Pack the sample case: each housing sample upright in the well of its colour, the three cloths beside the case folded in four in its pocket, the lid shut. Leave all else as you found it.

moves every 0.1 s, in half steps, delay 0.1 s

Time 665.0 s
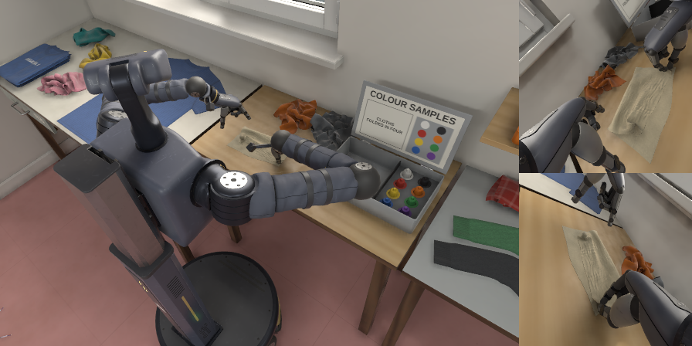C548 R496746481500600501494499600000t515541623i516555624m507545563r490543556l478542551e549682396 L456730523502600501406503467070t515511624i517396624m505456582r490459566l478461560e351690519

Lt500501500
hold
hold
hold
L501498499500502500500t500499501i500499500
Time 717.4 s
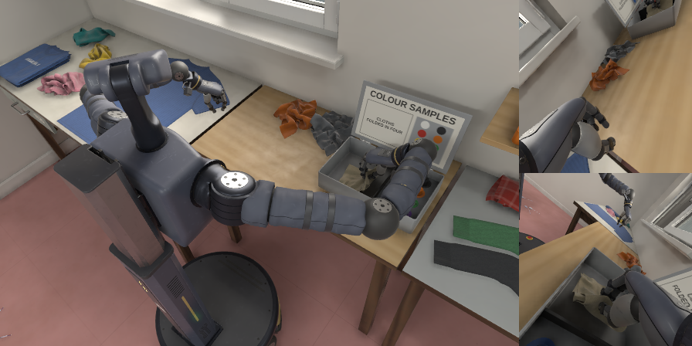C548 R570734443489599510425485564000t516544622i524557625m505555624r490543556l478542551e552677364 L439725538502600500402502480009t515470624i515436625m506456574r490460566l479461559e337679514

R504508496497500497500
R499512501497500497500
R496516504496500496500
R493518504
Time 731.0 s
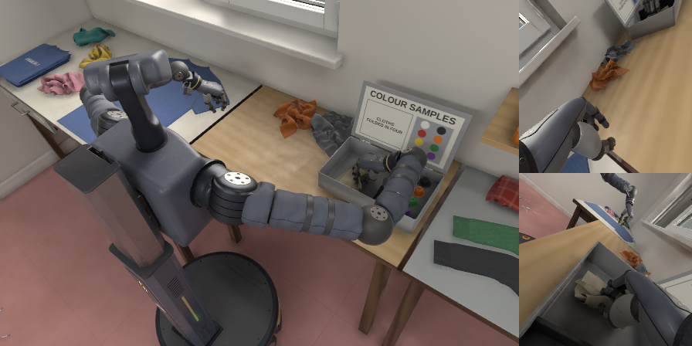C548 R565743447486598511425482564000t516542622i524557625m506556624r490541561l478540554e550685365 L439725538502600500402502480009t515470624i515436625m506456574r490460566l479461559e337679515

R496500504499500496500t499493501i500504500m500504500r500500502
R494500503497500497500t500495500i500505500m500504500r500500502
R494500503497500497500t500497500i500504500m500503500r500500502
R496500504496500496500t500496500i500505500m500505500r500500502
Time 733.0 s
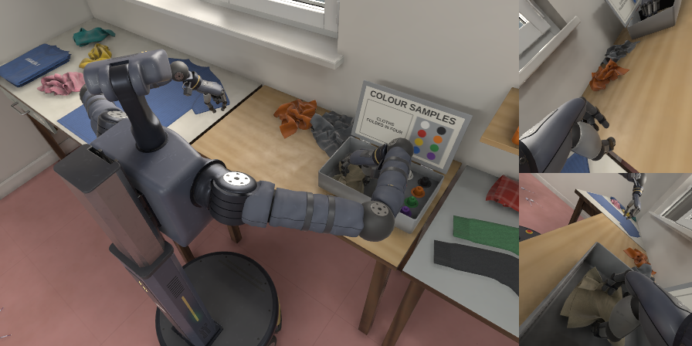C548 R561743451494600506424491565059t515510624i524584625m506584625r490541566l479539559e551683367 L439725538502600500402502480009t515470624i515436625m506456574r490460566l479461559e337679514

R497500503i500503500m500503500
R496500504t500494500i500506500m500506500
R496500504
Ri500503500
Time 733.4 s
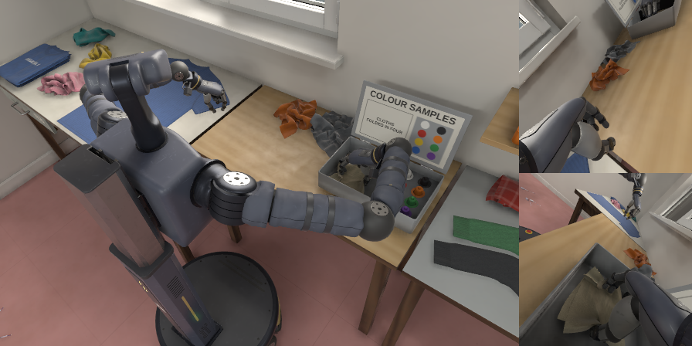C548 R560743452494600506424491565071t515504625i524590625m507589625r490541566l479539559e551684367 L439725538502600500402502480009t515470624i515436625m506456574r490460566l479461559e337679514

hold
hold
hold
hold
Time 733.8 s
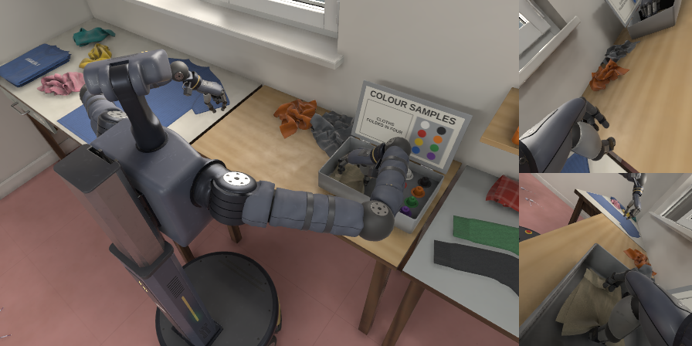C548 R559743452494600506424491565076t515501625i524592625m507593625r490541566l479539559e551684367 L439725538502600500402502480009t515470624i515436625m506456574r490460566l479461559e337679514

R501498499
R504496496499500499500
R507492493
R510488490499500499500
R513484490497500497500
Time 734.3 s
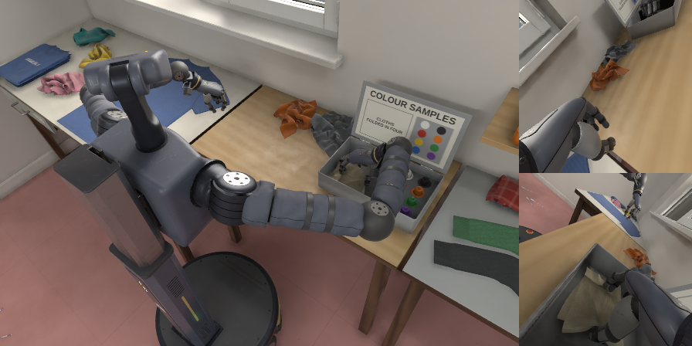C548 R561742451494600505424493565076t515501625i524592625m507593625r490541566l479539559e551683366 L439725538502600500402502480009t515470624i515436625m506456574r490460566l479461559e337679514

R513482490
R510480490499500499500
R507476493499500499500
R503474497
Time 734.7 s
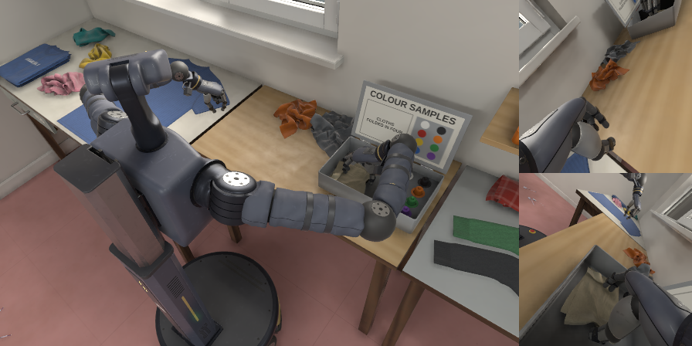C548 R563738449496600503424495565076t515501625i524592625m507593625r490541566l479539559e551681365 L439725538502600500402502480009t515470624i515436625m506456574r490460566l479461559e337679515

R499474499499500499500
R497474497497500497500
R496472496
R494474497499500499500
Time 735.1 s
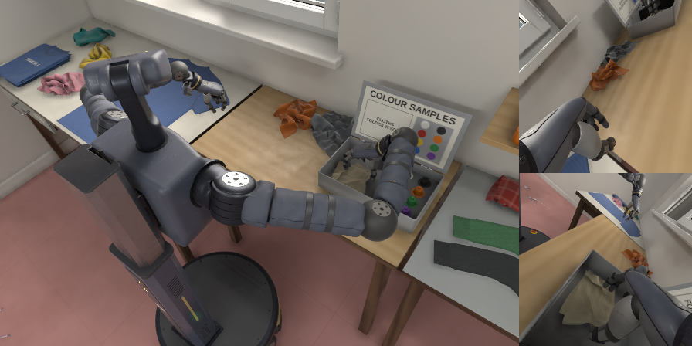C548 R563733449498600502424497565076t515501625i524592625m507593625r490541566l479539559e551679364 L439725538502600500402502480009t515470624i515436625m506456574r490460566l479461559e337679514

R494476500
R493474501499500499500
R493474501
R492474503499500499500
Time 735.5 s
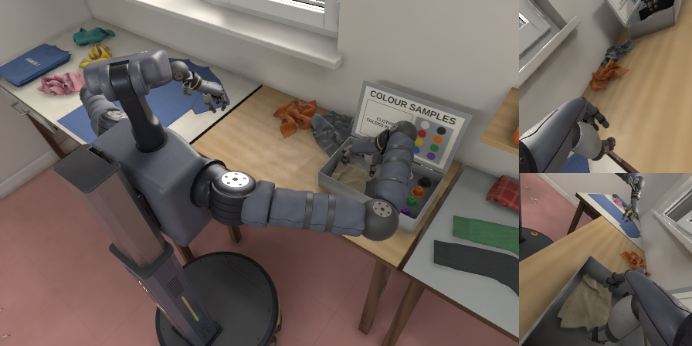C548 R562727449498600501424498565076t515501625i524592625m507593625r490541566l479539559e551678364 L439725538502600500402502480009t515470624i515436625m506456574r490460566l479461559e337679514

R490476504497500497500
R490478504
R490482504
R493486501
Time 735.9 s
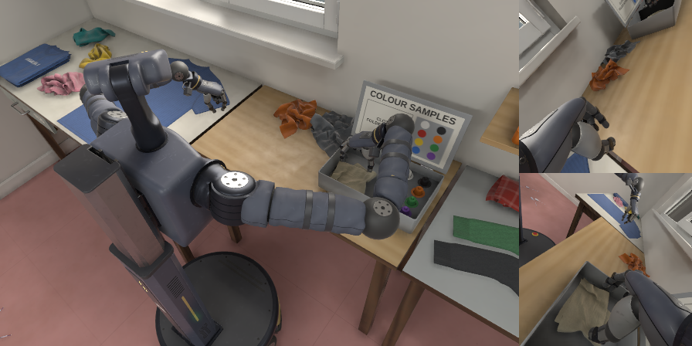C548 R560722449500600500424500565076t515501625i524592625m507593625r490541566l479539559e552676364 L439725538502600500402502480009t515470624i515436625m506456574r490460566l479461559e337679515

R496492501
hold
hold
hold
R500500500499502499500
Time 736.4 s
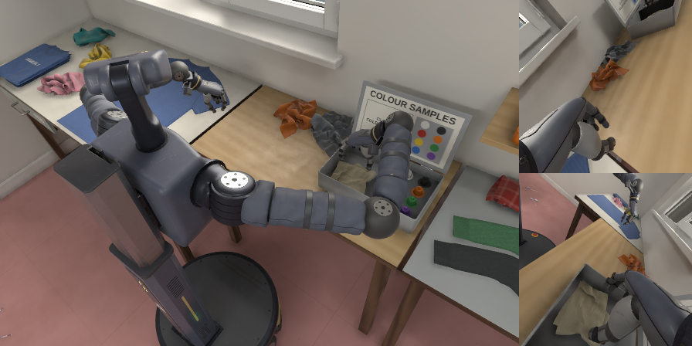C548 R559721450500600500424500565076t515501625i524592625m507593625r490541566l479539559e552676364 L439725538502600500402502480009t515470624i515436625m506456574r490460566l479461559e337679515

R501500501499508499500
R503500506499514499500
R504500507497522497500e500488492
R507502510497528497500
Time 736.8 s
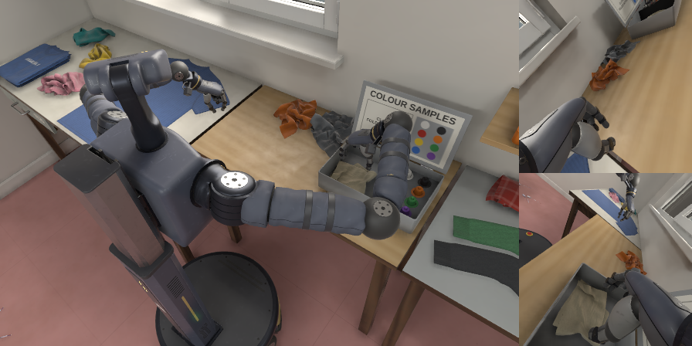C548 R559721450501600499429501570076t515501625i524592625m507593625r490541566l479539559e552675363 L439725538502600500402502480009t515470624i515436625m506456574r490460566l479461559e337679514

R509504508499530496500
R509506508497530494500
R509506508496532496500
R507508510497532497500
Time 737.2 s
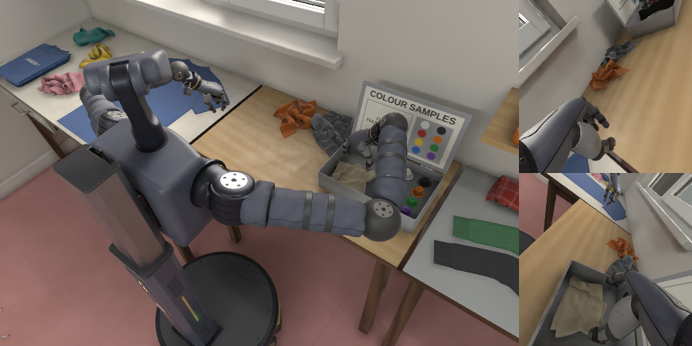C548 R561722452503600496446505584076t515501625i524592625m507593625r490541566l479539559e551674361 L439725538502600500402502480009t515470624i515436625m506456574r490460566l479461559e337679514

R506510508499532496500
R506510508497532494500
R506510508496532496500
R506510508497532497500
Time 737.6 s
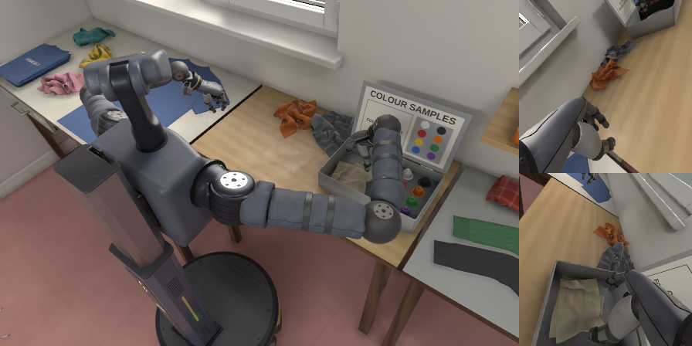C548 R563724454505600492468509594076t515501625i524592625m507593625r490541566l479539559e551674359 L439725538502600500402502480009t515470624i515436625m506456574r490460566l479461559e337679515

R506512508497532497500
R507514507496532496500
R506516508494530497500
R506520508493530499500
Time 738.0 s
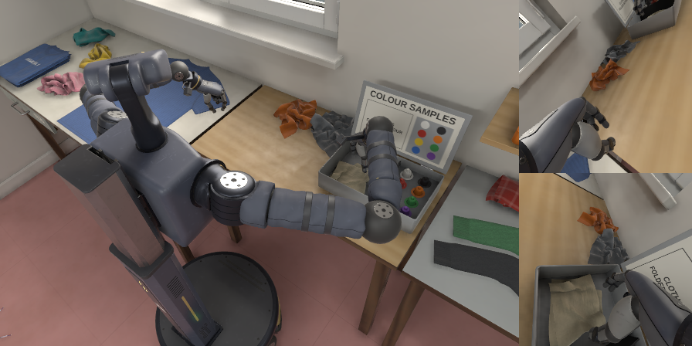C548 R564727455505599488491512599076t515501625i524592625m507593625r490541566l479539559e551674360 L439725538502600501402502480009t515470624i515436625m506456574r490460566l479461559e337679515

R506524508493532499500
R506528508494532497500
R506528506496530499500
R503530503494526500500e503498514
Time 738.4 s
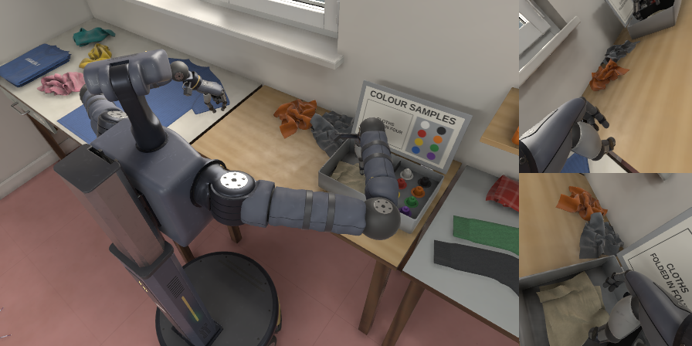C548 R565732457502598483514517598076t515501625i524592625m507593625r490541566l479539559e552675362 L439725538502600500402502480009t515470624i515436625m506456574r490460566l479461559e337679514

R501532501494522500500e502504513
R501530501499514499500e500508508
R500530500
R500522500
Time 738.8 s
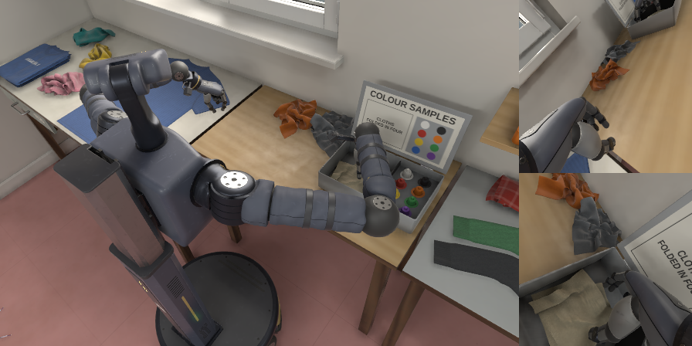C548 R566739457500598480527519594076t515501625i524592625m507593625r490541566l479539559e552676365 L439725538502600500402502480009t515470624i515436625m506456574r490460566l479461559e337679514

R499514499
R500510500
R500508500
R500508500
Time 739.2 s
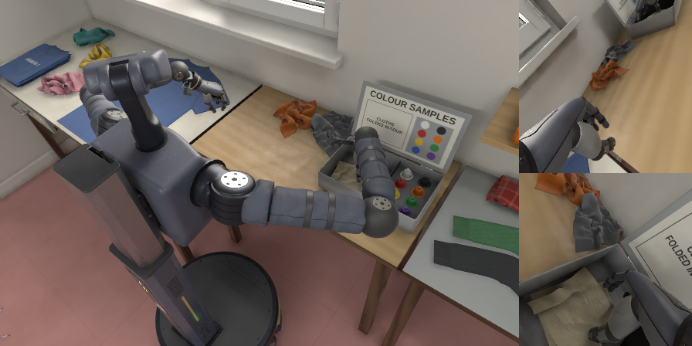C548 R566742457500598480527519594076t515501625i524592625m507593625r490541566l479539559e552677365 L439725538502600500402502480009t515470624i515436625m506456574r490460566l479461559e337679514

R500508500
hold
R500502500
hold
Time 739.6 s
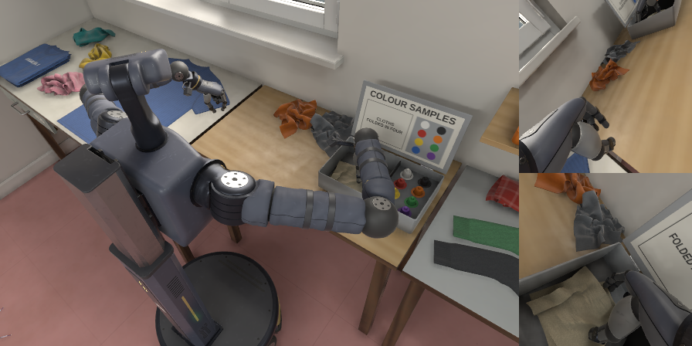C548 R566743457500598480527519594076t515501625i524592625m507593625r490541566l479539559e552678365 L439725538502600500402502480009t515470624i515436625m506456574r490460566l479461559e337679514

hold
R500502500
hold
R497502500
R496502501
R494502503
R492502506i500501500
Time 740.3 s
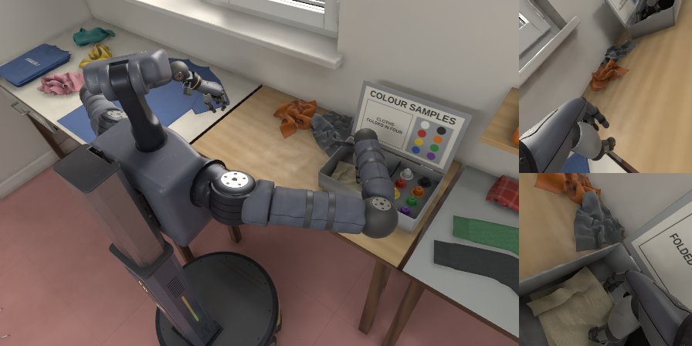C548 R565743458500598481528519594076t515501625i523592625m507593625r490541566l479539559e552678365 L439725538502600501402502480009t515470624i515436625m506456574r490460566l479461559e337679514

R489502506
R489500506
R490500507i501501500
R490502507i502501500
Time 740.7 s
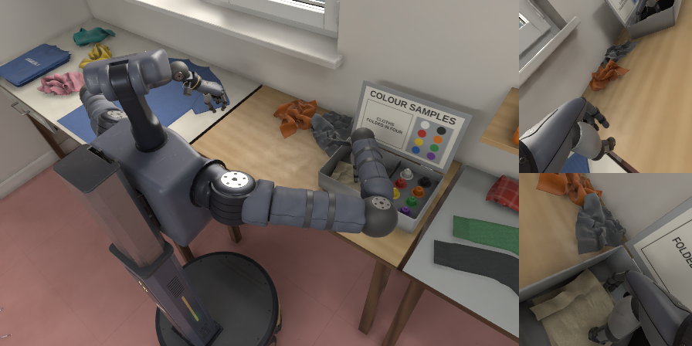C548 R563743459500598481528519594076t515501625i523592625m507593625r490541566l479539559e552678366 L439725538502600501402502480009t515470624i515436625m506456574r490460566l479461559e337679514

R492502506
R492502506
R493500504i501501500
R494500503
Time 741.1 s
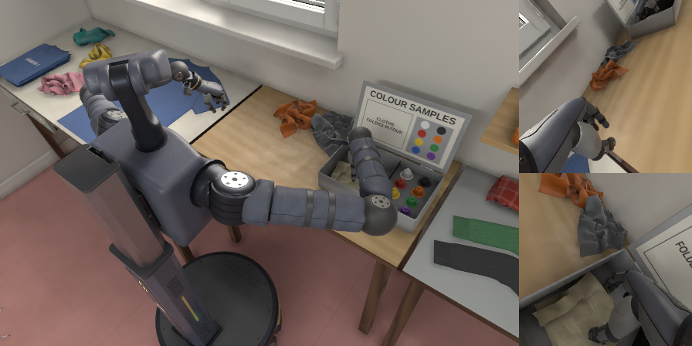C548 R562744460500598481528519594076t515501625i524592625m506593625r490541566l479539559e552678367 L439725538502600500402502480009t515470624i515436625m506456574r490460566l479461559e337679514

R496500501
hold
hold
hold
R499500501499502501500
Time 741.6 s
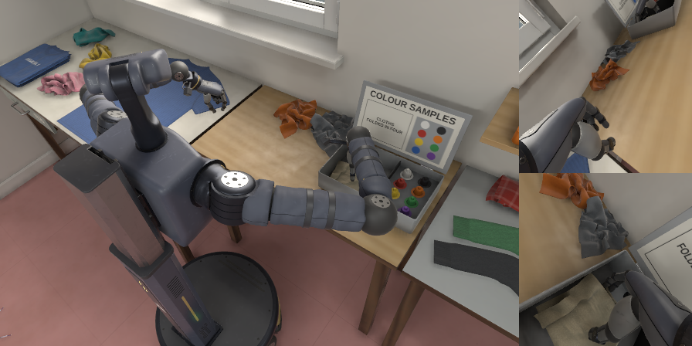C548 R561743460500598481527519594077t515501625i524593625m506593625r490541566l479539559e552678368 L439725538502600500402502480009t515470624i515436625m506456574r490460566l479461559e337679514

R494500503499504501500
R492502506500506500500
R490502504500510500500
R490500504500510500500
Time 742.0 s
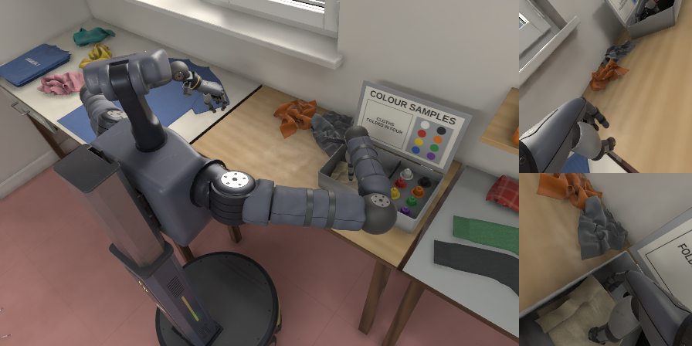C548 R560744461499598480531519593077t515501625i524593625m506592625r490541566l479539559e552679368 L439725538502600500402502480009t515470624i515436625m506456574r490460566l479461559e337679514

R489500506500510500500
R489500506500510500500i500499500
R489500506500510503500i499499500
R489500506500510503500
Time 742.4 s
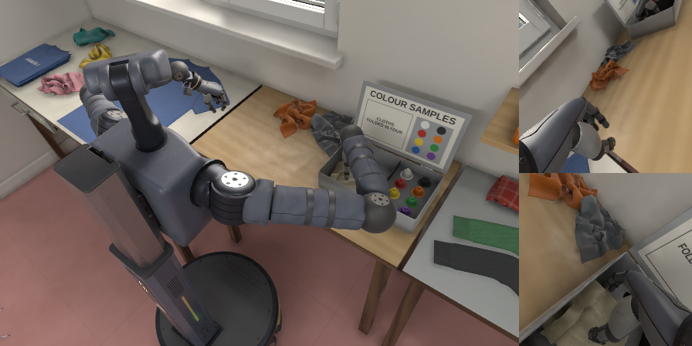C548 R557744462497598481538519591077t515501625i524593625m506592625r490541566l479539559e552679369 L439725538502600500402502480009t515470624i515436625m506456574r490460566l479461559e337679514

R489500506500510500500m500501500
R490500504500508500500
R493500504500506500500
hold
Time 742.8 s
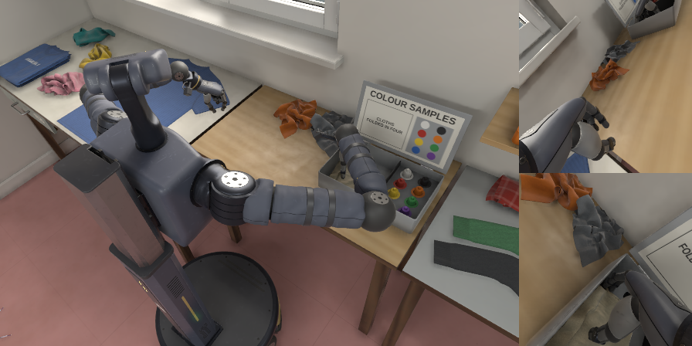C548 R555744463495598481544519588077t515501625i523593625m506593625r490541566l479539559e552680371 L439725538502600500402502480009t515470624i515436625m506456574r490460566l479461559e337679514

hold
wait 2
R500498500
R501492501
R503484500
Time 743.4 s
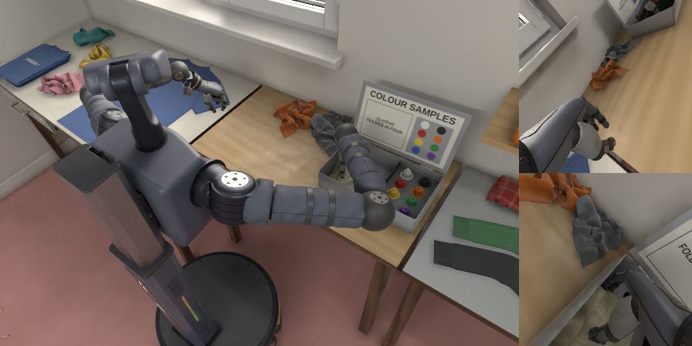C548 R555743463495598481544519587077t515501625i523593625m506593625r490541566l479539559e552680371 L439725538502600500402502480009t515470624i515436625m506456574r490460566l479461559e337679514

R503476500m500499500
R501470499t500505500i500497500m500497500
R501468496t500502500
R501466493t500508500i500496500m500496500
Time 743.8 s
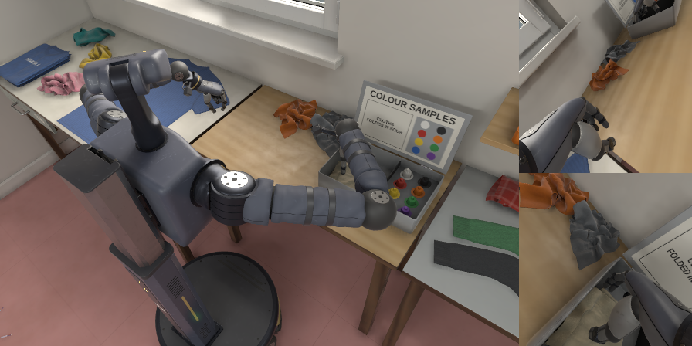C548 R556738463495598481545519587073t515503625i523591625m506592625r490541566l479539559e552678371 L439725538502600500402502480009t515470624i515436625m506456574r490460566l479461559e337679514

R501466490501500501500t500501500e501482490
R501466487503500500500t500506500i500497500m500497500e501478482
R501468487507500499500t500501500m500497500e498486476
R498466487510500499500t500506500i500497500m500497500
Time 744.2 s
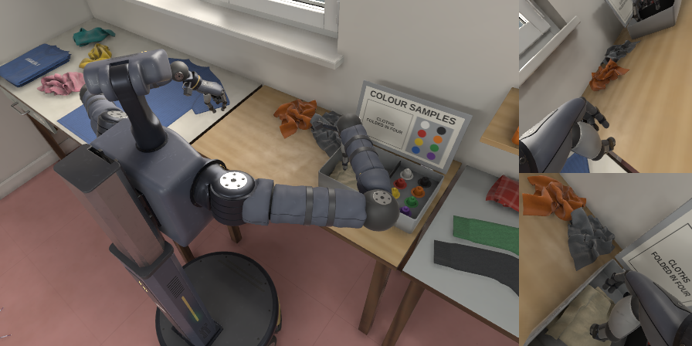C548 R556731461495598483544518588065t515508625i523587625m506588625r490541566l479539559e552675368 L439725538502600500402502480009t515470624i515436625m506456574r490460566l479461559e337679514

R498468487513500498500t500501500m500497500
R497472486514500497500t500505500i500497500m500497500
R497474489511500497500t500499500i500499500m500499500
R497482492507500499500
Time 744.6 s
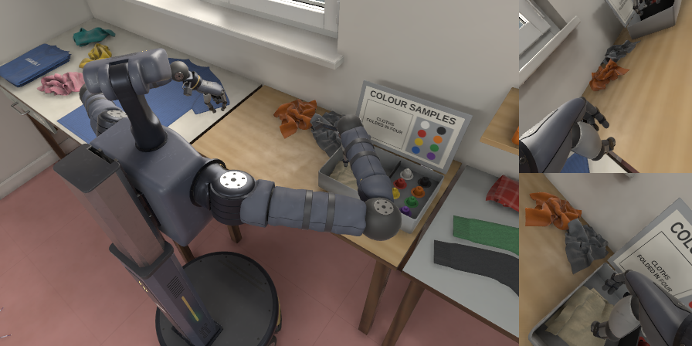C548 R556724459497600492545508589058t515512625i523584625m506584625r490541566l479539559e551673361 L439725538502600500402502480009t515470624i515436625m506456574r490460566l479461559e337678514

R499490496506500500500
R500496497
hold
hold
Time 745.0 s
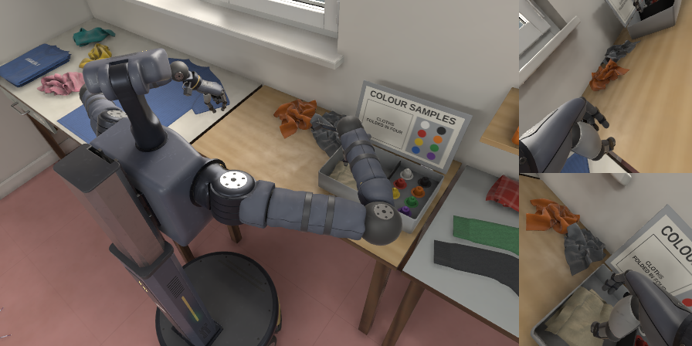C548 R555722458498600495545505589060t515510625i523584625m506585625r490541566l479539559e551672358 L439725538502600500402502480009t515470624i515436625m506456574r490460566l479461559e337678514

R494496503500498500500
R486492506501496499500
R475484512503492497500
R463478517504490499500
R454478524506488497500
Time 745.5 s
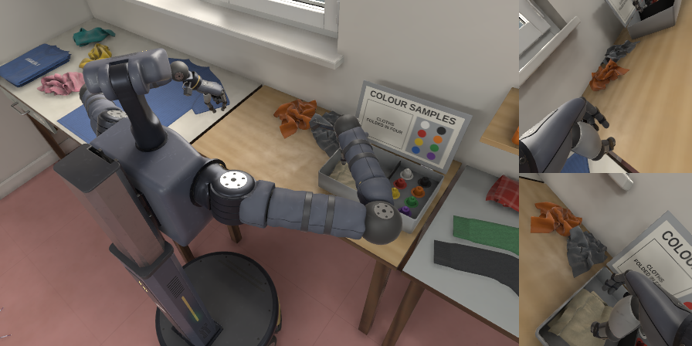C548 R553721459499600496542504591060t515510625i523584625m506585625r490541566l479539559e551672358 L439725538502600500402502480009t515470624i515436625m506456574r490460566l479461559e337678514

R448484530506486497500
R448492536504482499500
R448498539501482501500e507500541
R448502541500482500500
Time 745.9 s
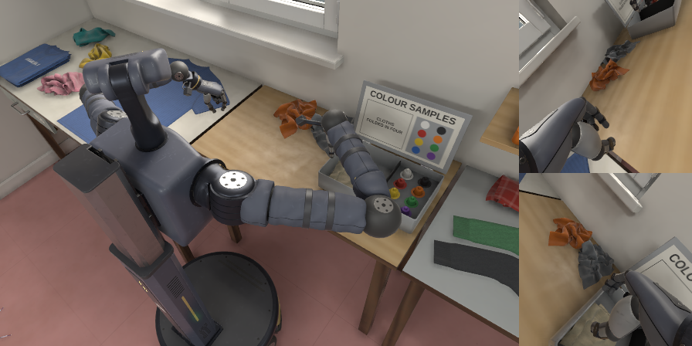C548 R541717467500600500531500595060t515510625i523584625m506585625r490541566l479539559e552673366 L439725538502600501402502480009t515470624i515436625m506456574r490460566l479461559e337679514

R451502544500482500500
R449504546500482500500
R449504546500482500500
R452506546500482500500
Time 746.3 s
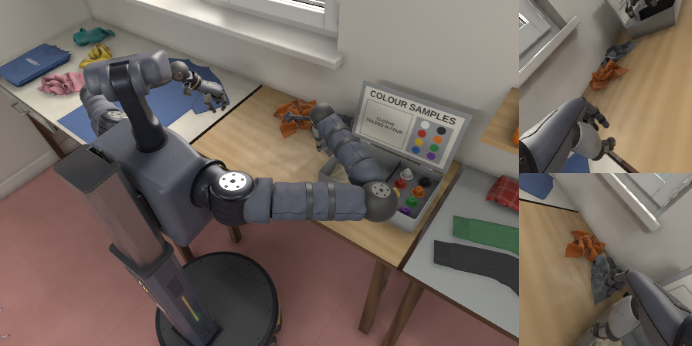C548 R532718475500600500519500598060t515510625i523584625m506585625r490541566l479539559e553674375 L439725538502600501402502480009t515470624i515436625m506456574r490460566l479461559e337679515

R454506547501482501500
R452508546501484501500
R455510546500486500500
R455512546500486500500e489504559
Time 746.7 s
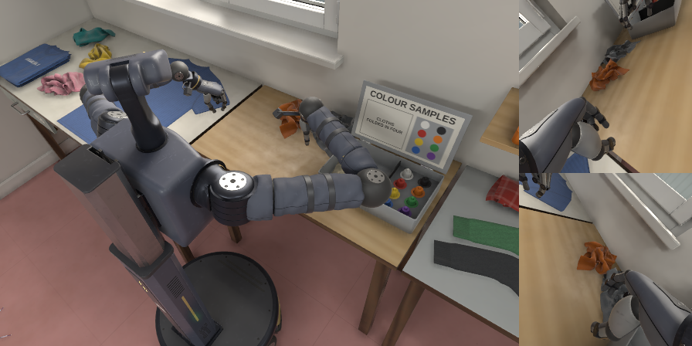C548 R520719486500600500505500600060t515510625i523584625m506585625r490541566l479539559e552677390 L439725538502600501402502480009t515470624i515436625m506456574r490460566l479461559e337679515

R457514547500486500500e489504554
R461514543500486500500e488506550
R466514537500488500500
R478510526
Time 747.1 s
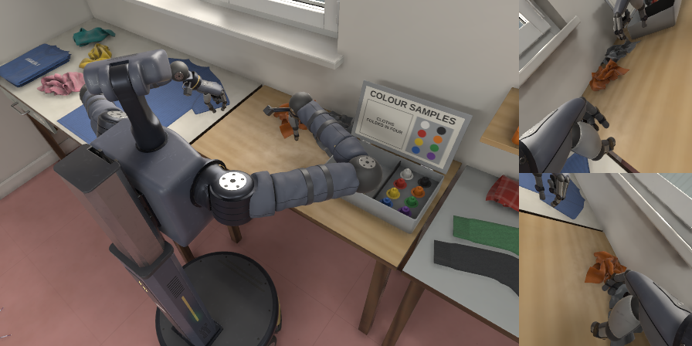C548 R511722495500600499495501600060t515510625i523584625m506585625r490541566l479539559e549678401 L439725538502600501402502480009t515470624i515436625m506456574r490460566l479461559e337679514

R486506514501496501500
R493502507
R499500501
hold
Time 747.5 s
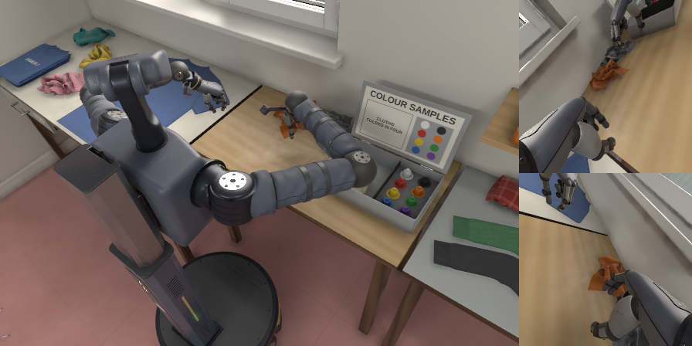C548 R509724498500600499492501600060t515510625i523584625m506585625r490541566l479539559e548678403 L439725538502600500402502480009t515470624i515436625m506456574r490460566l479461559e337679515

hold
Li500499500
Lt500505501i500493502m500501504
Lt500517503i501482503m499498520
Lt500531501i503469501m498477542
Lt500535498i507467498m498448545
